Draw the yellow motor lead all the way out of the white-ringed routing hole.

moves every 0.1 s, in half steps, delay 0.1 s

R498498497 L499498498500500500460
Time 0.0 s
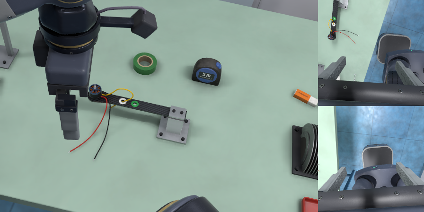C553 R512625268500600500501500400110e456587217 L482624341500600500501500400110e410588318

L505506509499500503460
L515518526501502509460
R499500498 L528534546501504513460
L537544562503506517460
L541548569503506521472
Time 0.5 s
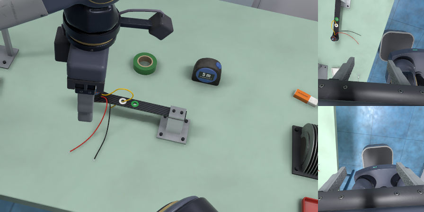C553 R512625268500600500501500400110e456587217 L486630348493600500499500400070e417587321

L544554574504506523500
L543558577504506523500
L543558577504508523500
L540560576504508526500
L538562573504508526500
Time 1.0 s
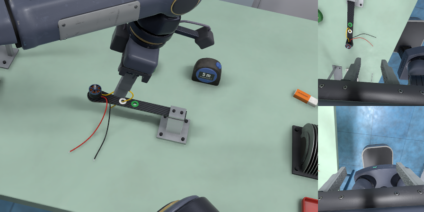C553 R512625268500600500501500400110e456587217 L498645368471596503492501400044e441589331

L534568568505508527500
L530574566504508530500
L522574557505510532500
L512570544504510530500
R496498498 L502560527504508526500
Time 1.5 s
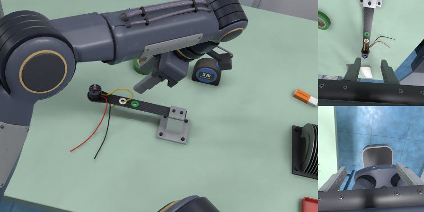C553 R512625268500600500501500400110e456587217 L506664386447584509484500401044e468602341

L494548513504506519500
L493528504504504511500
L497510499
L499500498
L499498498500500500500
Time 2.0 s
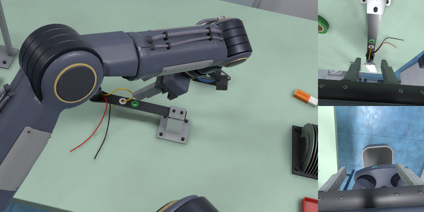C553 R512625268500600500501500400110e456587217 L506673389437577513481500402044e476609344

hold
L499498498500500500475
L495506499
L491522501
L489536504
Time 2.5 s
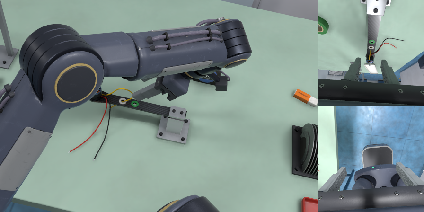C553 R512625268500600500501500400110e456587217 L505674389437576513481500402044e476609344

L487542505
L488538503498498501500
L488534500
L493524500
L493516500
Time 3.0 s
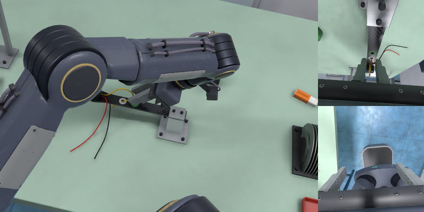C553 R512625268500600500501500400110e456587217 L503685390436576512481499402019e477611346

L495508499
hold
hold
L499498498501500497481
hold
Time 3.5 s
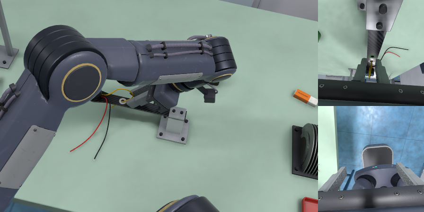C553 R512625268500600500501500400110e456587217 L502686390436576512481499402019e477612346

L499498498500500500500
hold
hold
hold
L496496498501500497500
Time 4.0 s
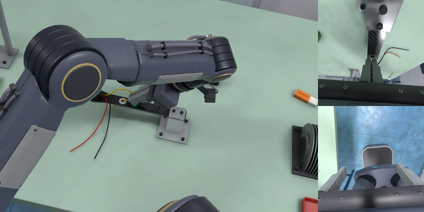C553 R512625268500600500501500400110e456587217 L502686390437577512481499402001e477612346

L498494497498500489500
L499490498496500481500
L499486498494500471500
L499482498493500465500
L497480499494500462500
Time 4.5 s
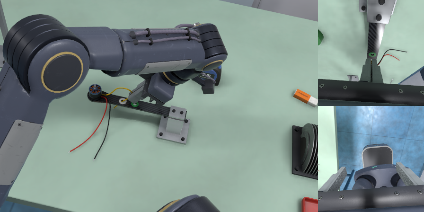C553 R512625268500600500501500400110e456587217 L502684390450586509481500402001e471607346

L497480499495500464500
L495476499492500463500
L490476499492500463500
L487474501494500462500
L484474500494500462500
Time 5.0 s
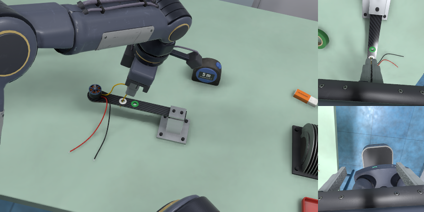C553 R512625268500600500501500400110e456587217 L501679391481598503481500402001e455598343

L480474502492500463500
L478474502492500463500
L476478503492500463500
L473480502492498463500
L473482505492500463500
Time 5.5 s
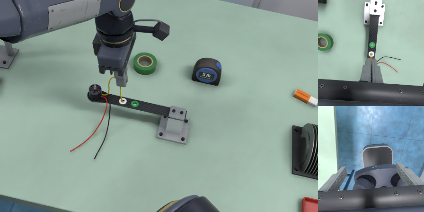C553 R512625268500600500501500400110e456587217 L496673392515599496481499402001e441591336

L473484505494500462500
L471488510494500462500
L471490515493500465500
L475494517493500469500
L481496516497500476500
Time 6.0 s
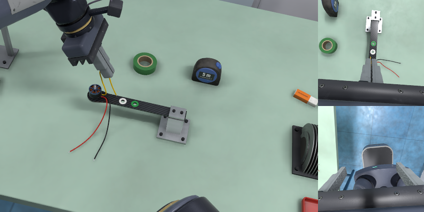C553 R512625268500600500501500400110e456587217 L489670395547588491481499402001e436589332

L489498509499500487500
hold
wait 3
L498498497
L497496495
L497496495
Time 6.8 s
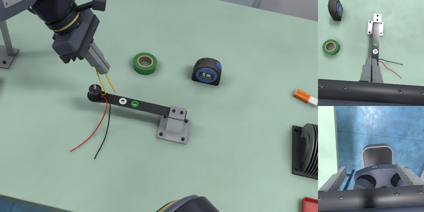C553 R512625268500600500501500400110e456587217 L487670396554584490481500402001e436590333

hold
hold
L499498498500498500500
L506500506500490500500
L514502515499478498500
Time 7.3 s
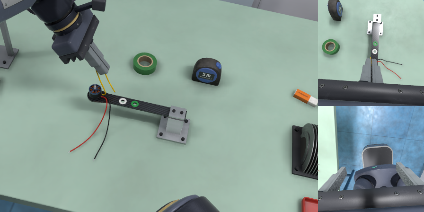C553 R512625268500600500501500400110e456587217 L487670396554584490482500402001e436589333

L521506524499470498500
L526512531502466499500
L529520534502464499500
L531528533501462497500
L529536529501462497500
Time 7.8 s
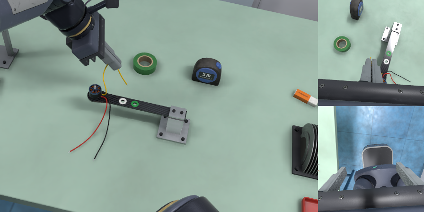C553 R512625268500600500501500400110e456587217 L494674404555583506512500401001e437590334

L526540524502464499500
L520542518502464499500
L513542511502464499500
L508538505502466499500
L505528501502470499533
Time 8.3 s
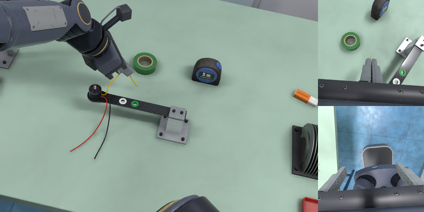C553 R512625268500600500501500400110e456587217 L500686410551582524543500410001e440592338

L502518499501478497500
L499510498500486500500
L497504499500492500500
hold
hold
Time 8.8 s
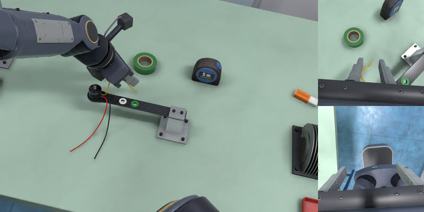C553 R512625268500600500501500400110e456587217 L501690410547582532557500418034e442592338

hold
hold
hold
hold
hold
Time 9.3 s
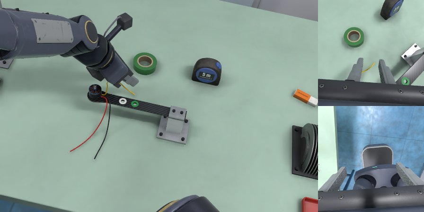C553 R512625268500600500501500400110e456587217 L501690410547582532556500417034e442592338

hold
hold
L495476496495502508510
L491454493489502516540
L483432487484500524540
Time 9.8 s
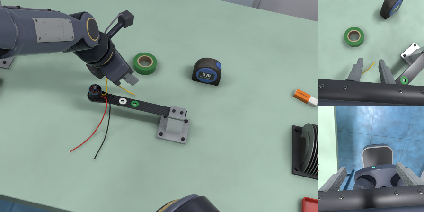C553 R512625268500600500501500400110e456587217 L500687410545584530556500417034e442592337

L470426481481498530540
L460422475478500534540
L456430473478500534540
L459444473481500530540
L467456475484500524536
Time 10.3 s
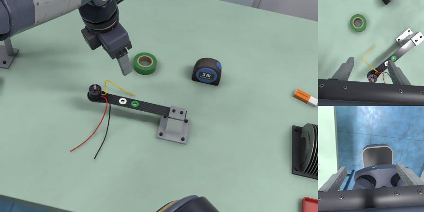C553 R512625268500600500501500400110e456587217 L492669404520597514556500417074e440590333

L479474484489500513500
L493490492
hold
hold
hold
